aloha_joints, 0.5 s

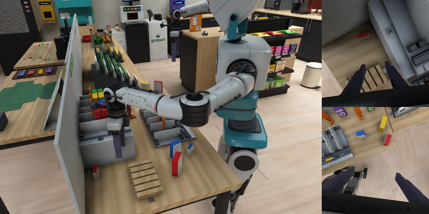R joints -16 134 23 106 -50 80 -152, 400 -334 291, 0 0 -100, 0 -100 0, 128. L joints 91 63 -92 84 90 -87 33, 506 416 118, 3 0 -100, 19 -98 1, 60. Torso joints 398. Base. Camera 176 1070 706, 20 -85 -49, -98 -22 -3
[1.585, 1.091, -1.609, 1.465, 1.568, -1.514, 0.568, 0.47, -0.287, 2.331, 0.407, 1.851, -0.865, 1.400, -2.653, 1.00, 0.398, 0.000, 0.000, 0.000]

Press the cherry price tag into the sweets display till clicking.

[1.530, 0.770, -1.645, 0.781, 1.600, -1.409, 0.316, 0.47, -0.286, 2.333, 0.409, 1.848, -0.862, 1.405, -2.655, 1.00, 0.396, 0.000, 0.000, 0.000]
